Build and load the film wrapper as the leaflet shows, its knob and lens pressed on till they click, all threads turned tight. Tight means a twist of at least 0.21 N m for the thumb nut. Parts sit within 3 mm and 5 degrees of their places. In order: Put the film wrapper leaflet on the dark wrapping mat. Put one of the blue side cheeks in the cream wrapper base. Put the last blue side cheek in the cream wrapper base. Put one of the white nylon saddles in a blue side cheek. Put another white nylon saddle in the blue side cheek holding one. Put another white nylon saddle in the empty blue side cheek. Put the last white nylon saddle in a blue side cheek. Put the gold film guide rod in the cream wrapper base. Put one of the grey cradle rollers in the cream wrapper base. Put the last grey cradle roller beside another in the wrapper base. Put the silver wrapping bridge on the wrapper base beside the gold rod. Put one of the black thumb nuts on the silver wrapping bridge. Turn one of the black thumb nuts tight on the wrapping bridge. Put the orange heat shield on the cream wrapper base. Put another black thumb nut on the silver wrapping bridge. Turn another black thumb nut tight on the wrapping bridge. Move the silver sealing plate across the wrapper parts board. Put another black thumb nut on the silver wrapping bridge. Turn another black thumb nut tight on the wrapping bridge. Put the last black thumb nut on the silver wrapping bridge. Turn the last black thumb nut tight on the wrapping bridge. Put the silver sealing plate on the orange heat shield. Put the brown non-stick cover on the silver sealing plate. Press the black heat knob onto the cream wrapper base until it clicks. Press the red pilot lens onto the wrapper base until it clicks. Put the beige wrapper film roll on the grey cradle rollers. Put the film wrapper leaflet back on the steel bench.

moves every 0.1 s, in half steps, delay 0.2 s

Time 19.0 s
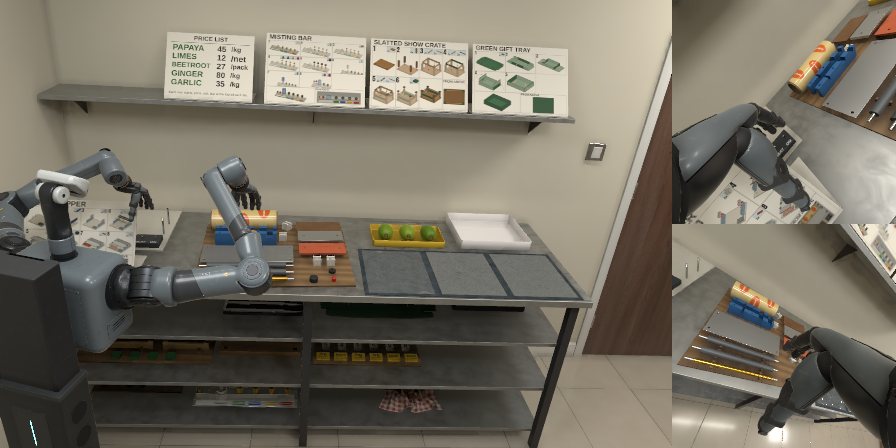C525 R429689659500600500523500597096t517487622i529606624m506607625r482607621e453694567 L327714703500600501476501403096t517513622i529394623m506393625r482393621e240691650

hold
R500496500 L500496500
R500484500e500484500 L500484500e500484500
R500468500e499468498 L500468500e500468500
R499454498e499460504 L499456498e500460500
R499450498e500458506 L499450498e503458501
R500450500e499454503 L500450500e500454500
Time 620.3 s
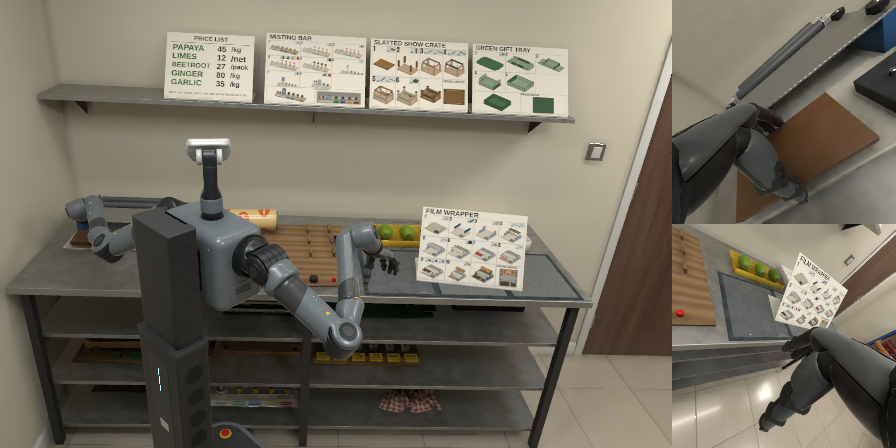C525 R545730639500600501567500575096t516490623i529603624m506604625r482604621e515723540 L261770753500600509508509401092t517507623i529399624m506398625r482398621e315726654

Lt502471502i499519502m500508500r500505501
Lt500490502i500506502m500503501r500502500
Lt500501500i500499500m500499500r500499500
Lt500501500i500499500m500499500r500499500
Lt500501500i500499500m500498500r500498500
Lt500501500i500498500m500498500r500498500
Lt500504499i500498500m500497500r500498500
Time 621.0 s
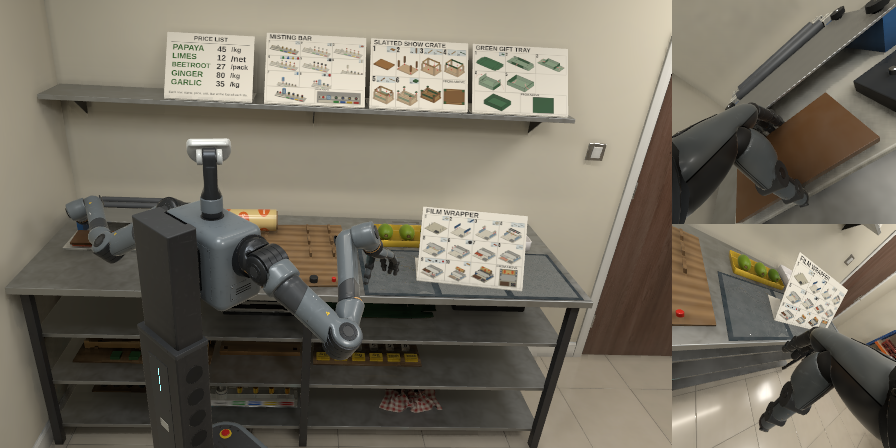C525 R545730639500600501567500575096t516490623i529603624m506604625r482604621e515723540 L261770753500600510508510401096t517510622i529396623m506396624r482396621e315726655

Li500498500
Lr500499500
hold
Lt501500500
Li500501500
hold
Li500501500
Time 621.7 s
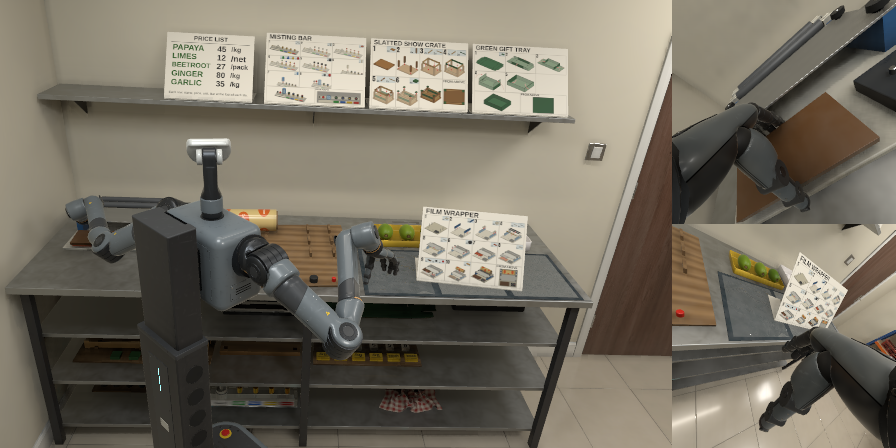C525 R545730639500600501567500575096t516490623i529603624m506604625r482604621e515723540 L261770753500600509508509401096t517513622i529393623m506393624r482393621e315726655

hold
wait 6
L500498500504500499500
L500496498506500499500
L500496498508500502500
L500494498508500502500
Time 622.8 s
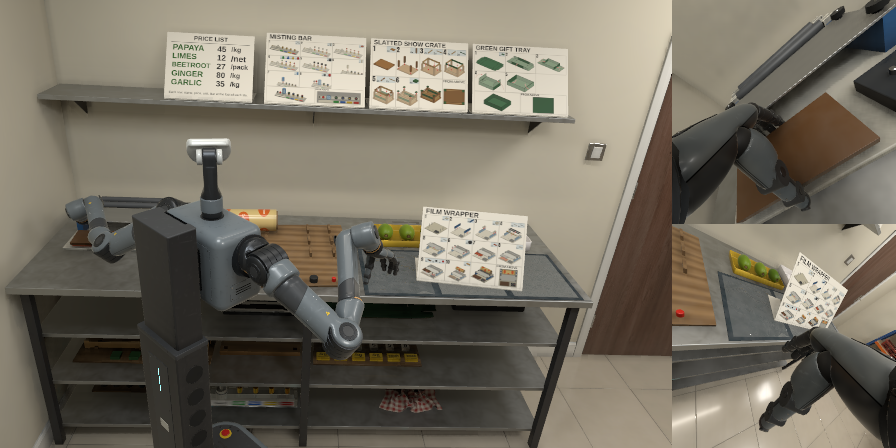C525 R545730639500600501567500575096t516490623i529603624m506604625r482604621e515723540 L261770753500599510508510401096t517513622i529394623m506393624r482393621e316727654

L500496498508500500500
L500496498508502500500
L502496499510502500500
L502494499510500500500
L500496498508500502500
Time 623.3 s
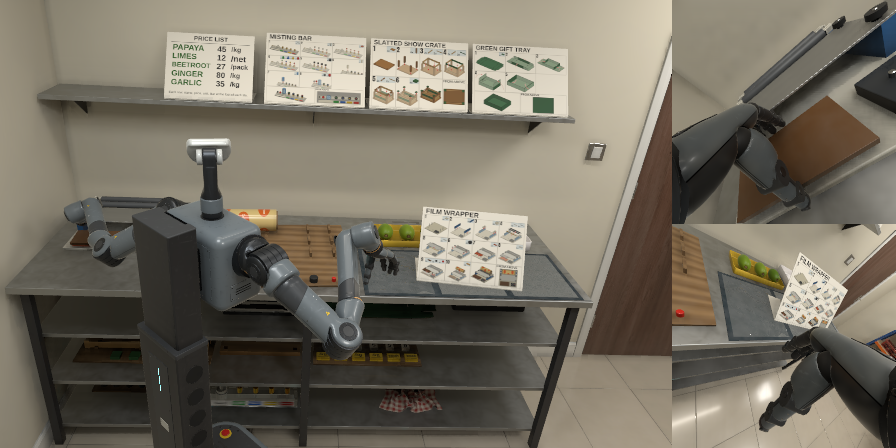C525 R545730639500600501567500575096t516490623i529603624m506604625r482604621e515723540 L261769752499598518507518402096t517513622i529394623m506393624r482393621e317729652

L500496498508500502500
L500496498508500500500
L500496498508500500500
L500496498508500500500
L502496499510500500500
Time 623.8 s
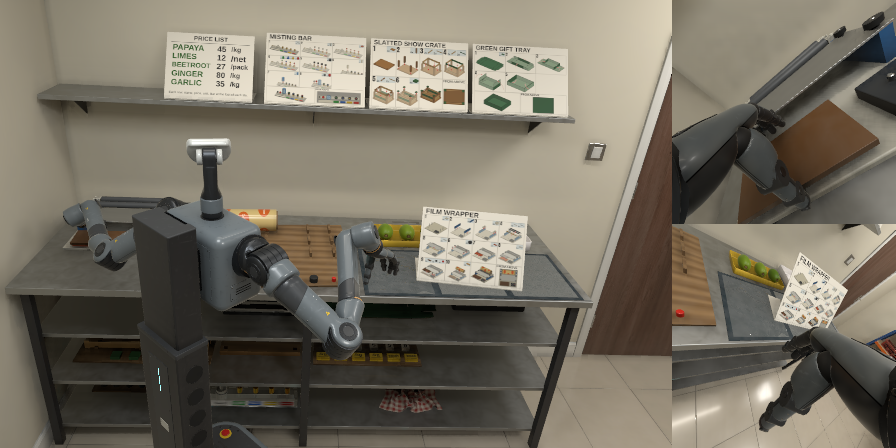C525 R545730639500600501567500575096t516490623i529603624m506604625r482604621e515723540 L261768752499597526507526404096t517513622i529394623m506393624r482393621e318731649

L502494499510502502500
L500496500508502502500
L499498504
L500500510
L501500513
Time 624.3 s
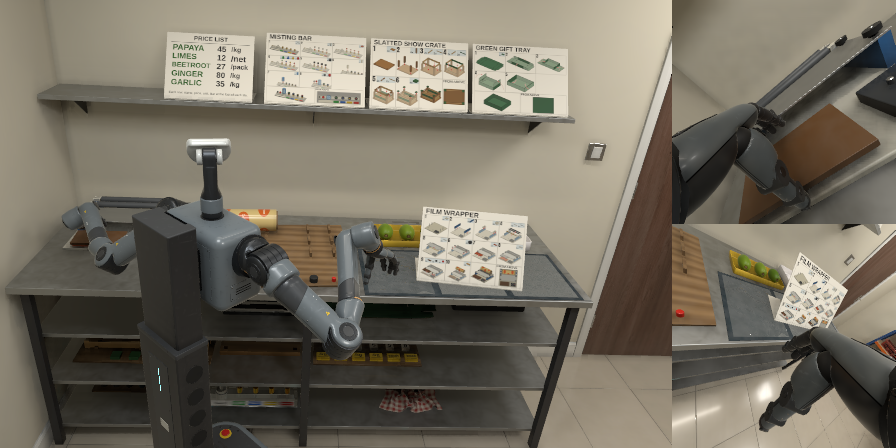C525 R545730639500600501567500575096t516490623i529603624m506604625r482604621e515723540 L261767752498594534506534406096t517513622i529394623m506393624r482393621e320733647

L500500508
L499500504t500499500
hold
hold
hold
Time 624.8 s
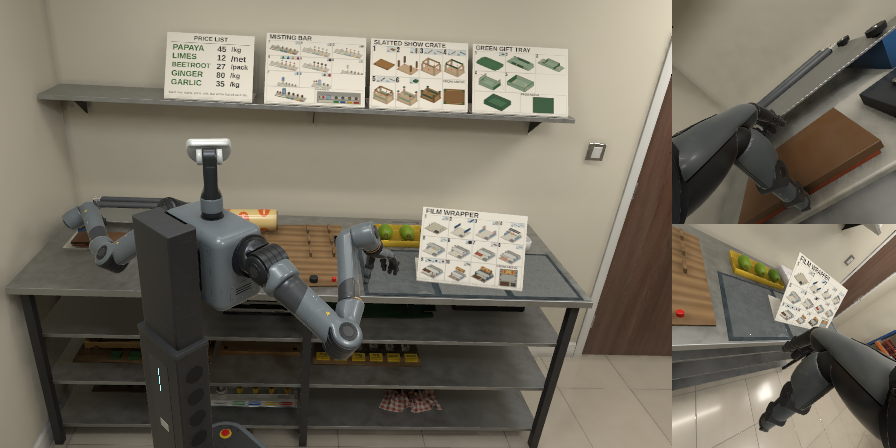C525 R545730639500600501567500575096t516490623i529603624m506604625r482604621e515723540 L261767754498594534506534406096t517513621i529394623m506393624r482393621e320733649

Lt499499500
L501494496
L502488490
L501476488t500498500
L500466492t500500501
L501464496
L500472498
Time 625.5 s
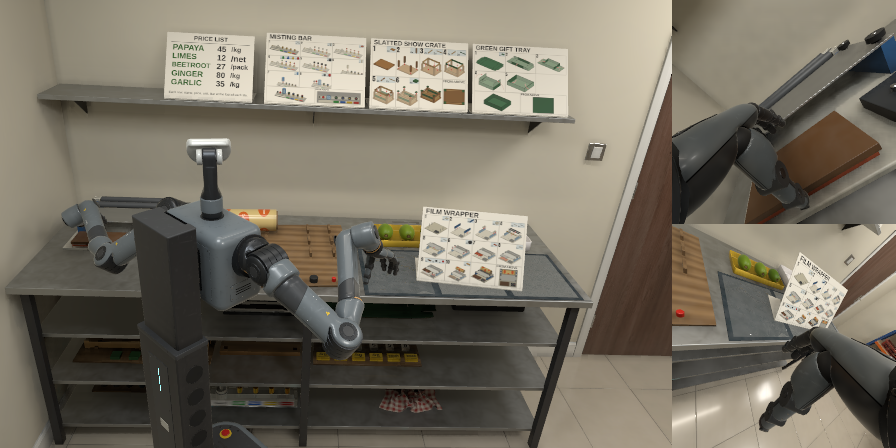C525 R545730639500600501567500575096t516490623i529603624m506604625r482604621e515723540 L261763753498594534506534406096t517512621i529394623m506393624r482393621e319733647

L500482500
hold
hold
Lt500501500
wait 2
L500486500
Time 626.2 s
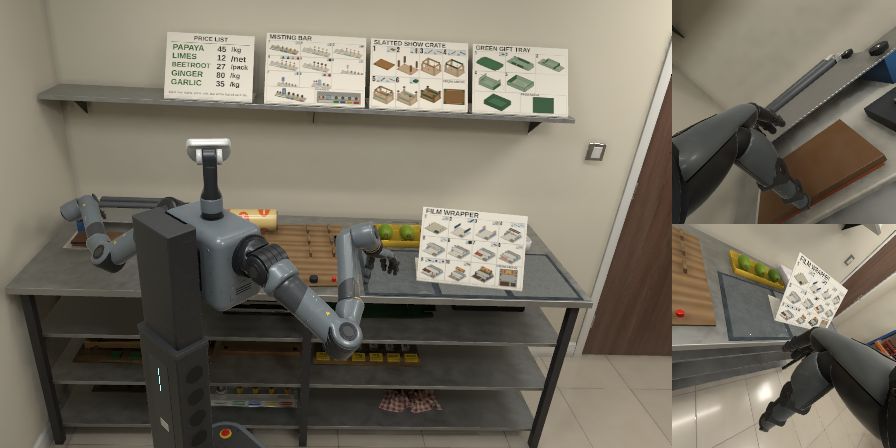C525 R545730639500600501567500575096t516490623i529603624m506604625r482604621e515723540 L261758752498594534506534406096t517513622i529394623m506393624r482393621e318731646

L500470500
L500456500
L502452500
L502460500
L500474500
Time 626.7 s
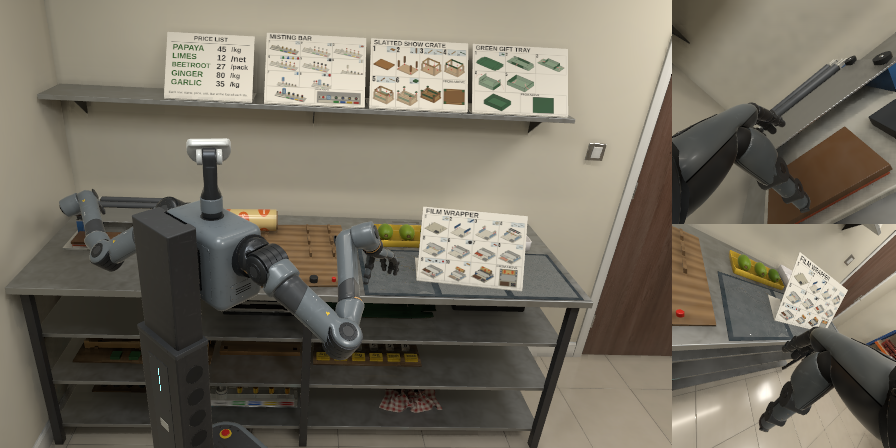C525 R545730639500600501567500575096t516490623i529603624m506604625r482604621e515723540 L261751752498594534506534406096t516513622i529394623m506393624r482393621e317729646

L498486500
L500496500
hold
hold
hold
Lr500501500
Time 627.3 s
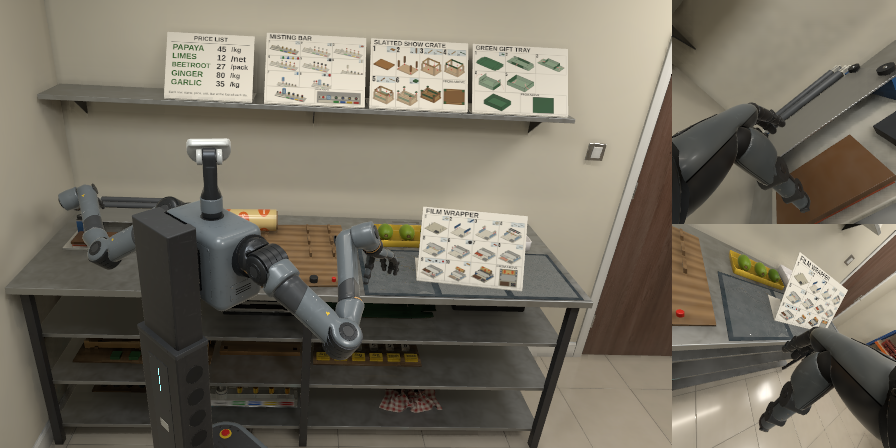C525 R545730639500600501567500575096t516490623i529603624m506604625r482604621e515723540 L261746752498594534506534406096t516513622i529394623m506393624r482393621e315727645

Lr502519501
Lr504551488
Lr505563459
Lr503546449
Lr501518462
hold
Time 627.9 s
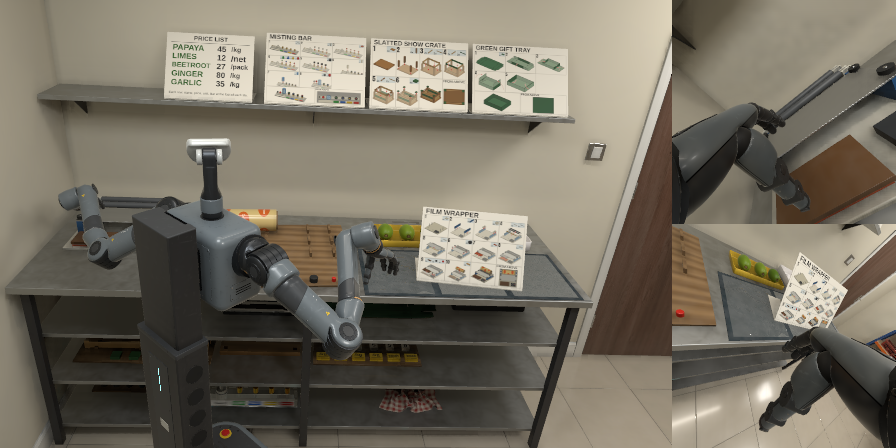C525 R545730639500600501567500575096t516490623i529603624m506604625r482604621e515723540 L261746752498594534506534406096t517513622i529394623m506393624r487453597e315727645

Lr500500494
Lr500499495 E498500
E483500
E455500
E421500
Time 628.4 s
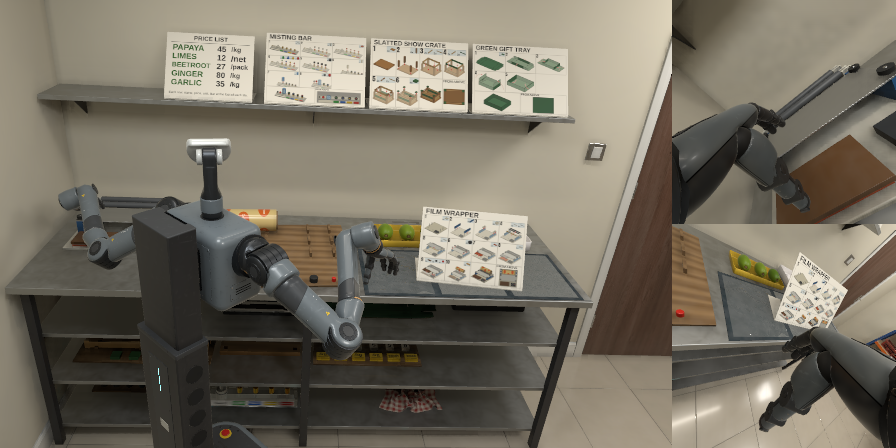C525 R545730639500600501567500575096t516490623i529603624m506604625r482604621e515723540 L261746752498594534506534406096t516513622i529394623m506393624r487460568e315727645

E391500
E372500
E367500
E378500
E402500
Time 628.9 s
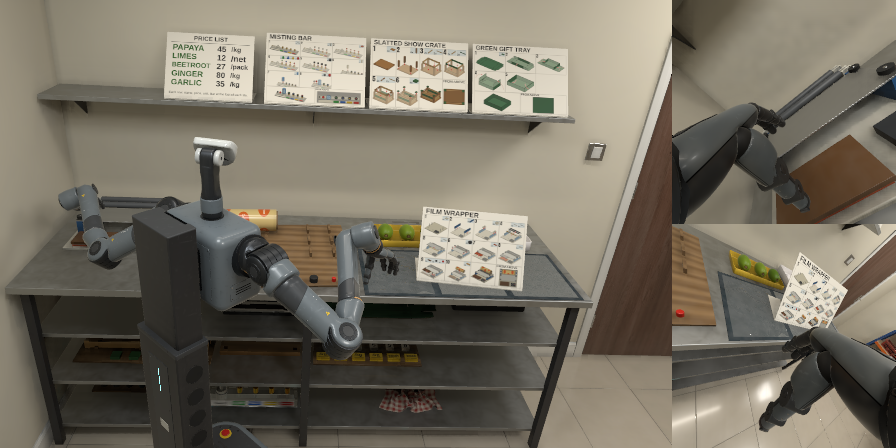C525 R545730639500600501567500575096t516490623i529603624m506604625r482604621e515723540 L261746752498594534506534406096t516513622i529394623m506393624r487460567e315727645

E438500
hold
hold
hold
hold
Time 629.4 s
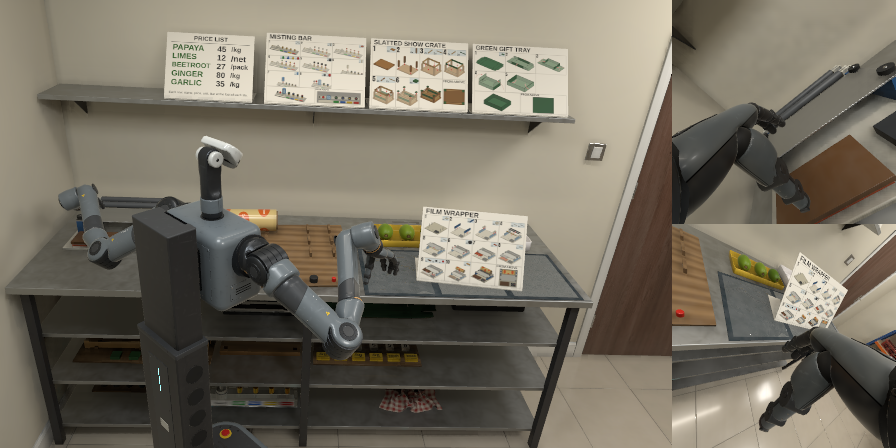C525 R545730639500600501567500575096t516490623i529603624m506604625r482604621e515723540 L261746752498594534506534406096t516513622i529394623m506393624r487460567e315727645

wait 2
L517500502500504500500t500498500i500505501m500502500
L536500507498510501500t500493502i499512502m500508500
L560500510497516500500t500487502i498516501m500512500
L580500512496522501500t500486501i499514500m500512500
L601500516496526501500i499511500m500512500
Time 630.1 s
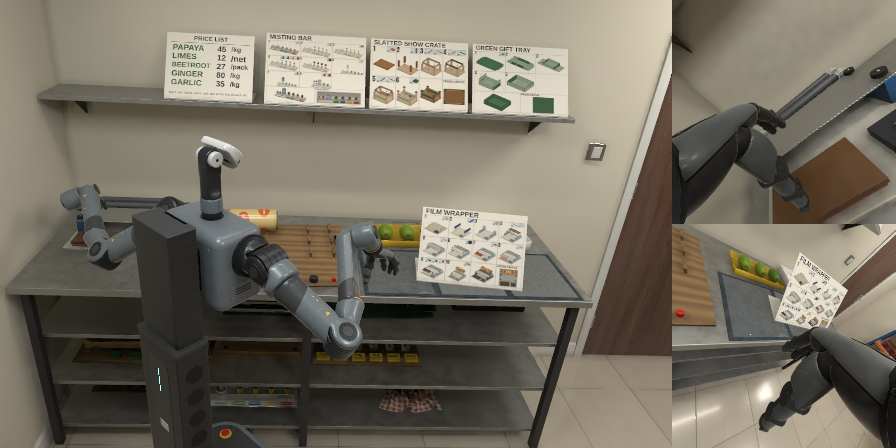C525 R545730639500600501567500575096t516490623i529603624m506604625r482604621e515723540 L265746753499594534502534406096t516512622i529399624m506395624r487460567e316728645

L614500520494530502500t500494500i499512500m500512500
L620500521493534501500i499507500m500512500
L623500518494534499500t500498498i500505500m500512500
L625500517496534501500t500492499i500504500m500505500
L624500516494534502500t500488500m500505500e497496513
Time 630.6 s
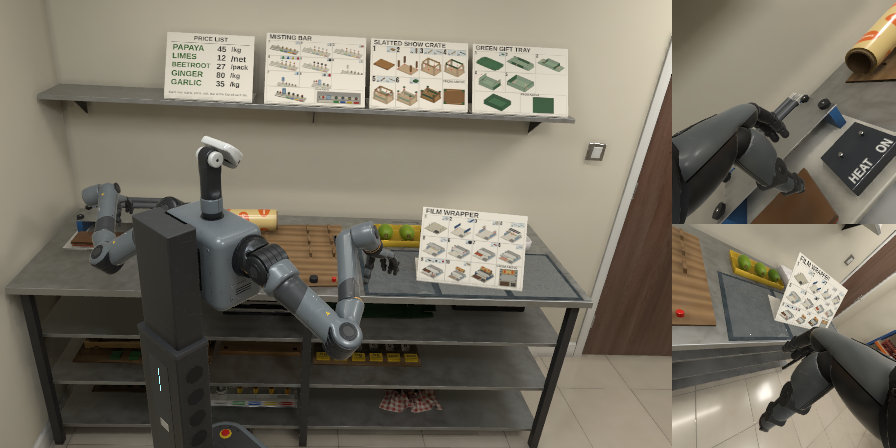C525 R545730639500600501567500575096t516490623i529603624m506604625r482604621e515723540 L293746757505596529478529407063t517496624i527420625m506415624r487460567e318731643

L625498514493536501500t500497500i500501500m500501500
L623500511493536501500t501492500i500505500m500507499r500500499
L624500510496536501500t500499500i500501500m500501500r500500501
L624500507496534501500t500495500r500500501
L625500501494534502500t500492500i500502500m500502500r500500499
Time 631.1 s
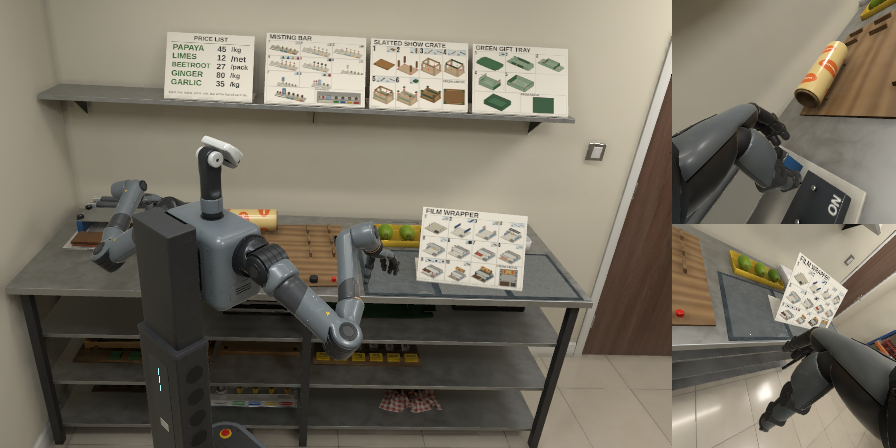C525 R545730639500600501567500575096t516490623i529603624m506604625r482604621e515723540 L327746760511597521449524418048t517488624i526423625m506423624r487460567e318730648

L624500497495536504500t500498500i500499500m500499500r500500499
L623500490495538504500
L624500484495538504500t500502500r500500501
L622500478495536504500
L621498471495536504500
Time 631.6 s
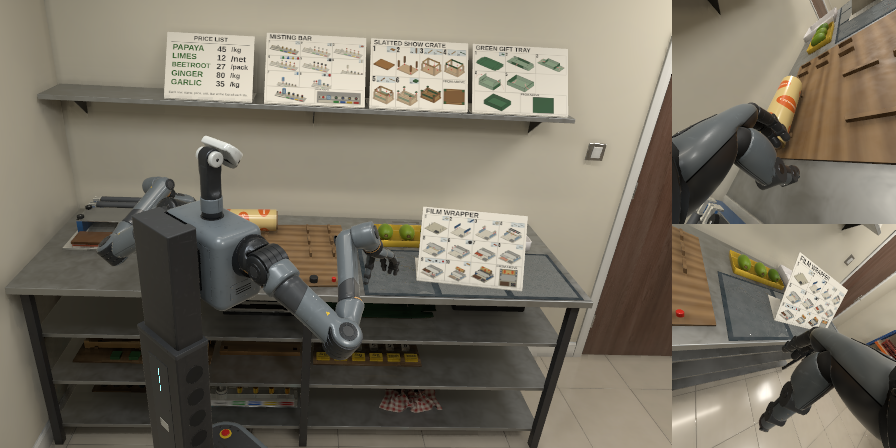C525 R545730639500600501567500575096t516490623i529603624m506604625r482604621e515723540 L361746760513598512423518438041t517482624i526425625m506424624r487460566e318730658

L620498464497536503500
L619500462498536504500
L619500462498536504500
L618500461498534504500
L616500459498532504500
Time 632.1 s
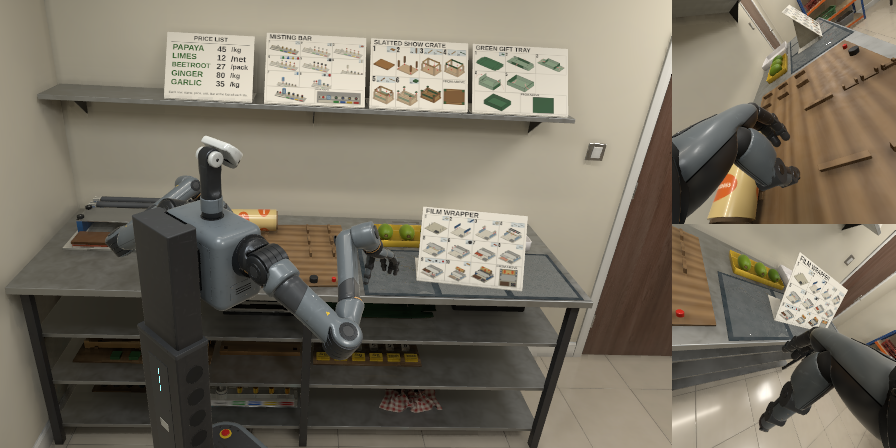C525 R545730639500600501567500575096t516490623i529603624m506604625r482604621e515723540 L394746751511599505406512468043t517483624i526424625m506423624r487460567e321728671

L618498458498532504500
L617498454498530504500
L616500452500530503500
L615500451500528503500
L614498446500524503500
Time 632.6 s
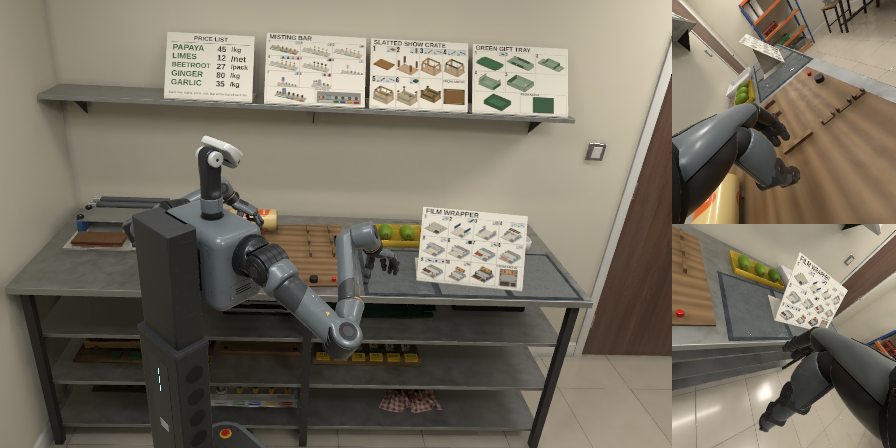C525 R545730639500600500567500575096t516490623i529603624m506604625r482604621e515723540 L426746739506600500400506498043t517483624i526424625m506423624r487460567e330724690

L614498443501522502500
L611500440500522500500
L609500437500520500500
L610498436500518500500
L611498433500516500500
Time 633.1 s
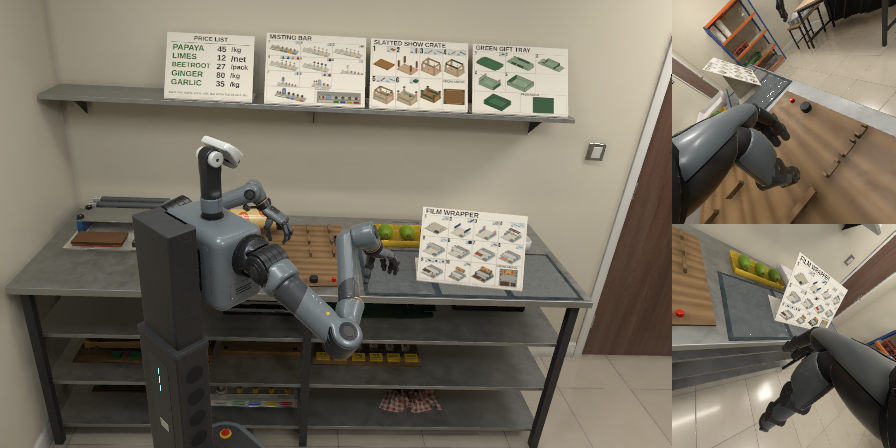C525 R545730639500600500567500575096t516490623i529603624m506604625r482604621e515723540 L456746724502600499402502522043t517483624i526424625m506423624r487460567e351724705

L608502433500514500500
L600516436500514500500
L588532444502512499500
L558552460502508499500
L528564480
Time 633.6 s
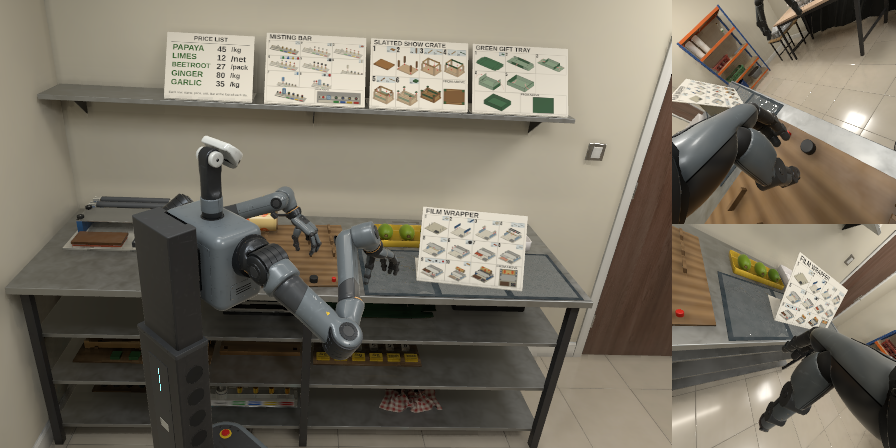C525 R545730639500600500567500575096t516490623i529603624m506604625r482604621e515723540 L484747706500600499407500536043t517483624i526424625m506423624r487460567e378727711

L508554494
L502536499
L500518500
hold
hold
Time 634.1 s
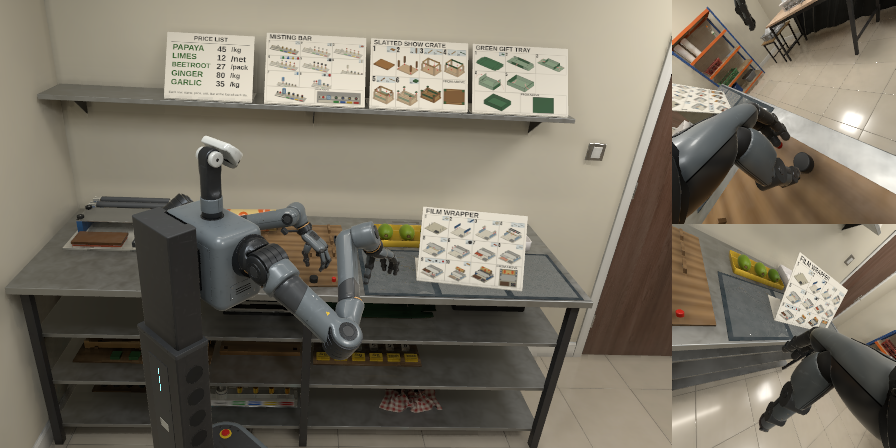C525 R545730639500600501567500575096t516490623i529603624m506604625r482604621e515723540 L492760700500600500408500540043t517483624i526424625m506423624r487460567e384731708

hold
hold
L499514498500502500500
L500530497
L500540497500502500500
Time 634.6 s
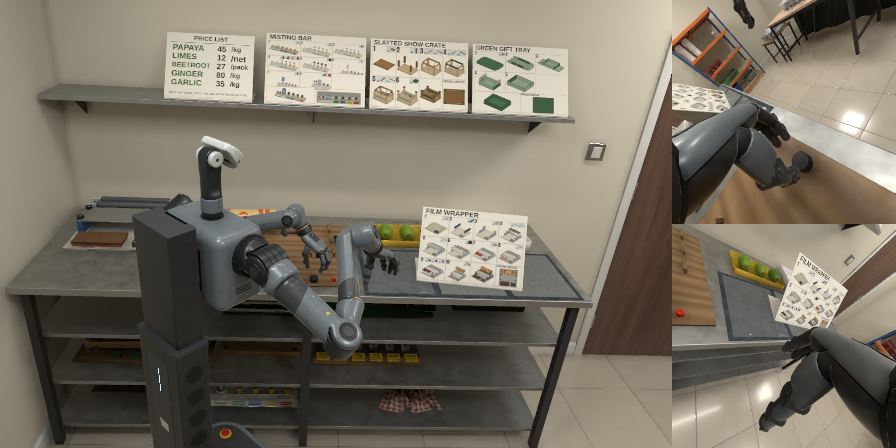C525 R545730639500600501567500575096t516490623i529603624m506604625r482604621e515723540 L493761700500600500408500540043t517483624i526424625m506423624r487460567e384732708

L500540497
L499536498
L499526498
L499514498
hold
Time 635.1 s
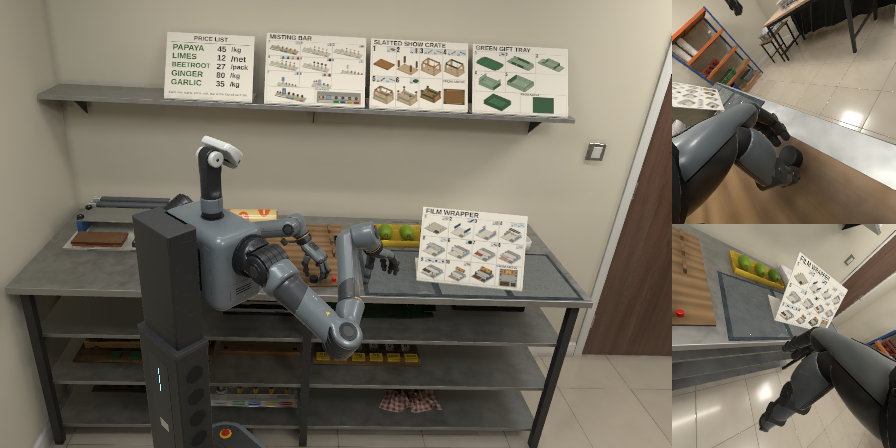C525 R545730639500600501567500575096t516490623i529603624m506604625r482604621e515723540 L493771700500600500409500541043t517483624i526424625m506423624r487460567e383734706

L500500500
hold
Lt500497500i500503500m500502500
Lt500495500i500505500m500505500
Lt500495500
Lt500495500i500505500m500505500
Lt500496500i500505500m500505500
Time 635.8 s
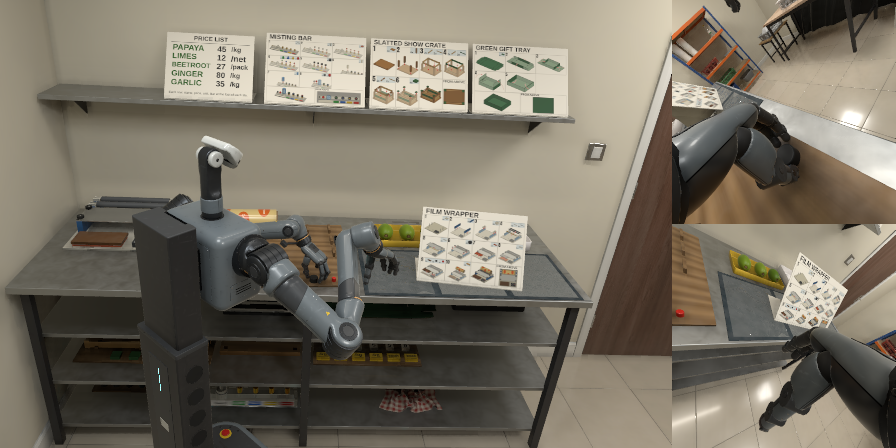C525 R545730639500600501567500575096t516490623i529603624m506604625r482604621e515723540 L492772699500600500409500541036t517480624i526427625m506426624r487460567e383735705

Lt500496500i500505500
Lt500496500i500505500m500505500
Lt500499500i500501500m500500501
Lt501488497i500506498m500505498r500500498
Lt502475492i499511496m500510495r500500497
Lt503466487i499516494m500515493
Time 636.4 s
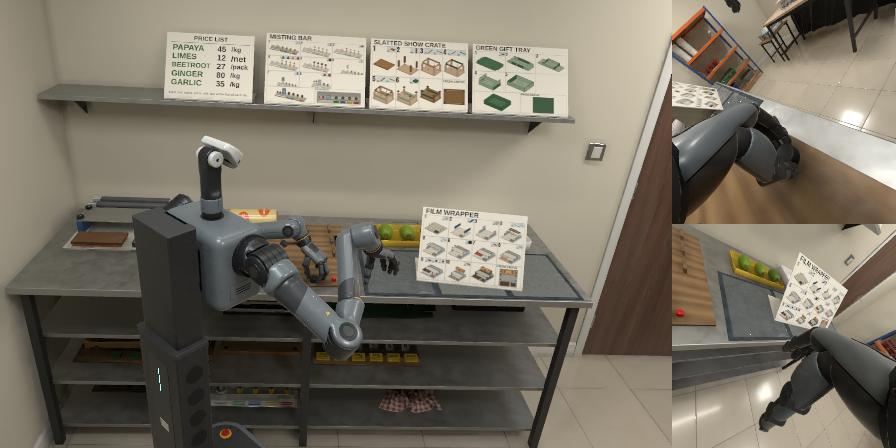C525 R545730639500600501567500575096t516490623i529603624m506604625r482604621e515723540 L493772699500600500409500541028t517477624i525432625m506432625r487460567e383735705

Lt503468488i499516495r500500497
Li499517495m500516494r500500497
Lt504469488r500500497
Lr500500497
L500498500
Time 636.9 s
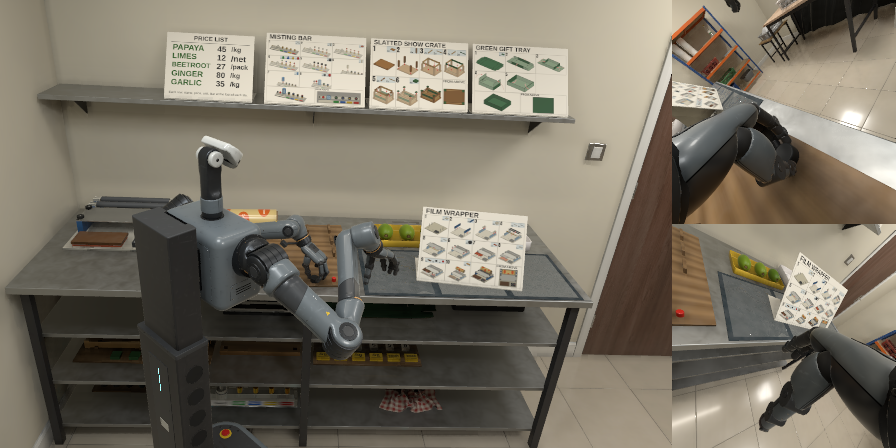C525 R545730639500600501567500575096t516490623i529603624m506604625r482604621e515723540 L492772699500600500409500541024t516473623i525433624m506432624r487460562e383735705

L500482500r500500497
L500462500
L500438500
L497420503t505469488r500499499
L478406508500498500500
